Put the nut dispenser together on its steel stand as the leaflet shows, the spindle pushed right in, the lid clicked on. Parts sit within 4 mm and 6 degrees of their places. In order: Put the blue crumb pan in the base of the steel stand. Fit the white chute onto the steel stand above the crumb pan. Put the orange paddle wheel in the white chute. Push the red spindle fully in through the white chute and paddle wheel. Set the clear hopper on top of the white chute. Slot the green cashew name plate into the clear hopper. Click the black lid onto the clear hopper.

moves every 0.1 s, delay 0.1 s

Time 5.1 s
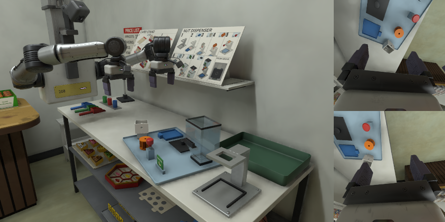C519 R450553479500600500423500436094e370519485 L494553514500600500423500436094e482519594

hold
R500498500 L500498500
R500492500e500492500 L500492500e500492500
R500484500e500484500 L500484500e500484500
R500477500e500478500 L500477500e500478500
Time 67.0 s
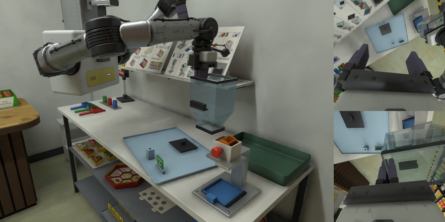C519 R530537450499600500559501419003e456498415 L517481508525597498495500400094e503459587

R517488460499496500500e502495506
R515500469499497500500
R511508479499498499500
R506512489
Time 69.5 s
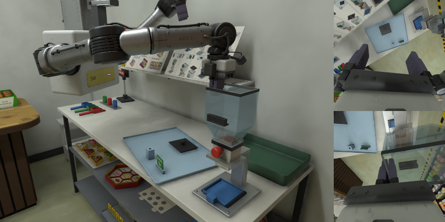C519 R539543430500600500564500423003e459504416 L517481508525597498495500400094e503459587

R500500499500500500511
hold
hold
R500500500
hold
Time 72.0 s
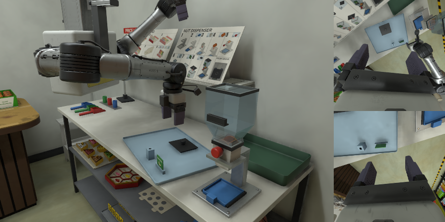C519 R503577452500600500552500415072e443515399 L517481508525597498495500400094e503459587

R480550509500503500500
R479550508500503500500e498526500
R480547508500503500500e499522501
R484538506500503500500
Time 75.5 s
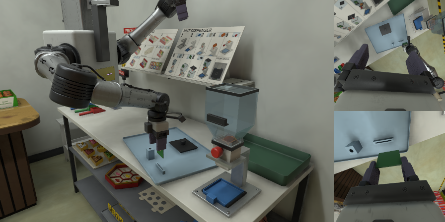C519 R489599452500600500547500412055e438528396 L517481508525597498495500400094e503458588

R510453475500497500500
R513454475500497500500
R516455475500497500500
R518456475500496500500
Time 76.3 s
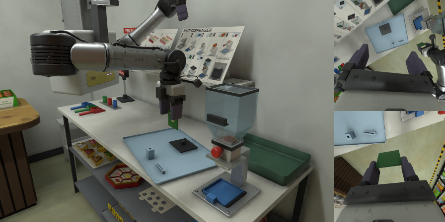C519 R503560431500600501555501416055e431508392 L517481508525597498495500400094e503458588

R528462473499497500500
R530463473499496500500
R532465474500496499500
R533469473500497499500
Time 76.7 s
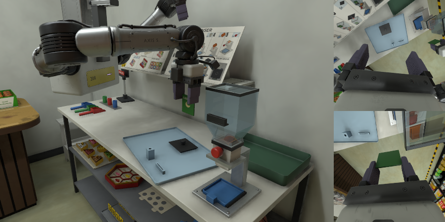C519 R515544419499600501560501420055e436502396 L517481508525597498495500400094e503459587

R535478474499497500500
R534488477499497500500e529495525
R528502483e524501521
R519512488499499499500e517507513
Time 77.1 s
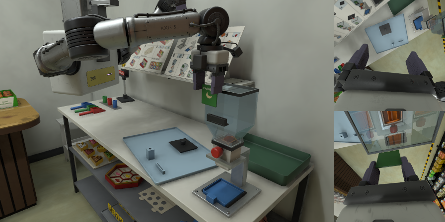C519 R529535409500600501563501422055e447500405 L517481508525597498495500400094e503459587

R510516494499499500500e509508507
R504511498
R501506500
R500503500
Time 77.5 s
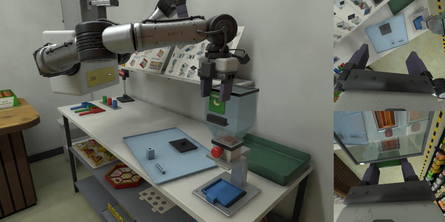C519 R533540407500600500564501423055e452502409 L517481508525597498495500400094e503459587

hold
hold
hold
R501503500
R502505501
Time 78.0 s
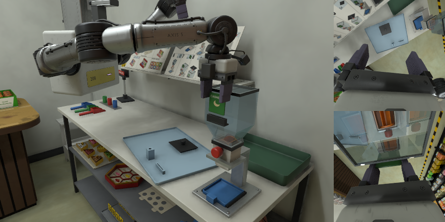C519 R533541407500600500564500423055e452502409 L517481508525597498495500400094e503459587

R502506501
R501507500
R500508500
R500509500
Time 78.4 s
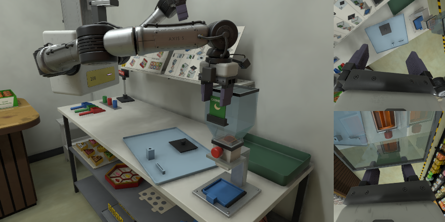C519 R533544407500600500564501423055e452504409 L517481508525597498495500400094e503459587

R500509500
R500509500
hold
hold
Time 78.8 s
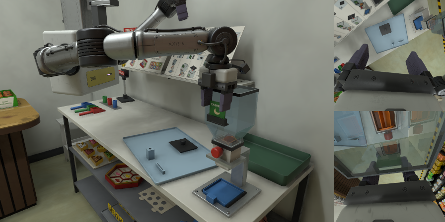C519 R533547407500600500564501423055e452506408 L517481508525597498495500400094e503459587

hold
R500500500500500500511
hold
hold
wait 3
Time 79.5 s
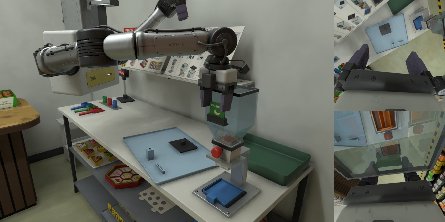C519 R533547407500600500564500423063e452506408 L517481508525597498495500400094e503459587

R499499499
R495497496
R490495493
R480492488
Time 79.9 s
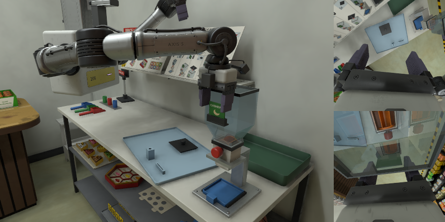C519 R533547406500600500564500423066e451506408 L517481508525597498495500400094e503459587

R472491487500500500482
R467497495500501500500e467494476
R467507510500502500500
R472518525500503500500
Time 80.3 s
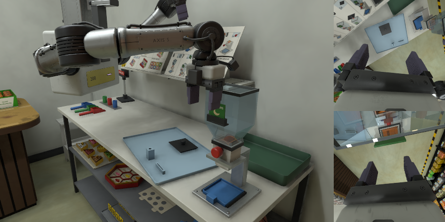C519 R522544402500600500563500423064e441504399 L517481508525597498495500400094e503459587

R478526536
R485530543501502500500
R489532545501503500500e503509500
R492532545
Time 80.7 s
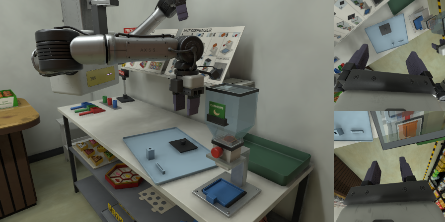C519 R512554416500600500561500420048e433507394 L517481508525597498495500400094e503458588

R494532545500502501500
R496532545500503501500
R498531546500503500500
R499531546501502500500e520511513
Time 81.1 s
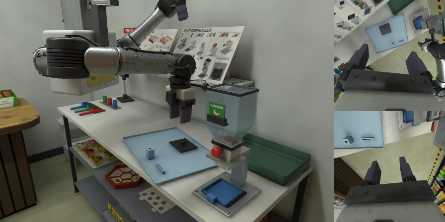C519 R509568435500600500557500418048e438511396 L517481508525597498495500400094e503458587

R499531546501502500500
R500531546500503500500
R501531546
R503530546500502500500
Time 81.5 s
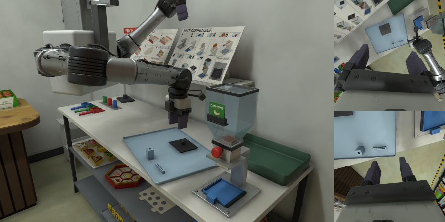C519 R509581455500600500554500416048e448517403 L517481508525597498495500400094e503459587

R504530545500503500500e527516528
R505530546501503499500e527516531
R506530547501502499500
R506529546500502500500
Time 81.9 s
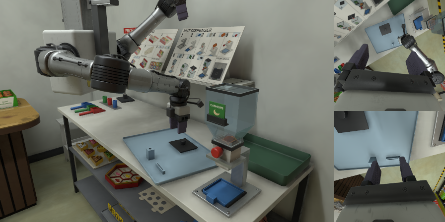C519 R511594474500600500551500414048e460524415 L517481508525597498495500400094e503458588

R507528546500503500500
R510528547
R511528546500502500500
R511526544500502500500e516517542
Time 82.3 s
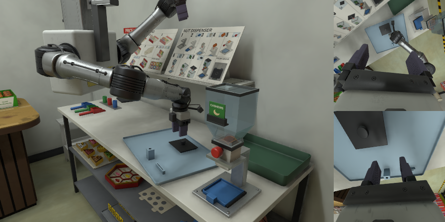C519 R514606494500600500548500412048e469534431 L517481508525597498495500400094e503458588

R511523540500502499500
R509516529500502499500
R506510519
R504505509
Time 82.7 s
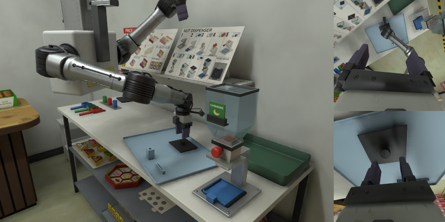C519 R518616511500600500545500411048e475542448 L517481508525597499495500400094e503459587

hold
hold
hold
R500509500500501500500
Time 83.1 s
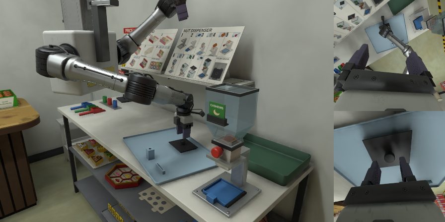C519 R519617513500600500545500411048e475543450 L517481508525597498495500400094e503459587

R500519500
R499525500
R499525500
R500519500
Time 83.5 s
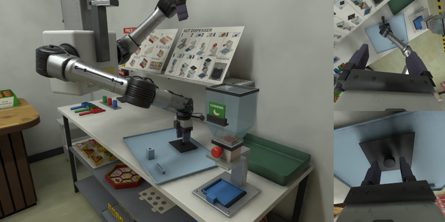C519 R519624513500600500544500410048e474547452 L517481508525597498495500400094e503459587

R500511500
R501504500500500500500
R500501500
hold
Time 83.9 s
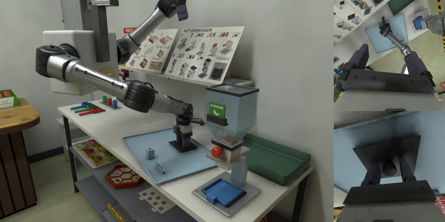C519 R519629513500600500544500410048e474551454 L517481508525597498495500400094e503459587

R500500499500500500460
R500500499500500500460
R500501500500500500460
hold
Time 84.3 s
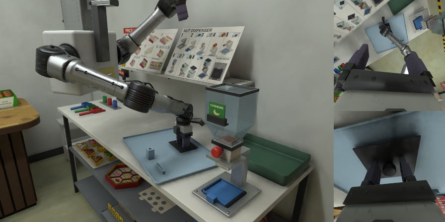C519 R519629513500600500544500410048e474551453 L517481508525597498495500400094e503459587

R500500500500500500460
R500500500
hold
hold
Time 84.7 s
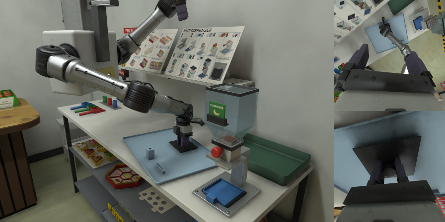C519 R519630513500600500544500410029e473551453 L517481508525597498495500400094e503459587

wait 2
R500494500
R500486499e503488496
R501473494
R502462488500499500500
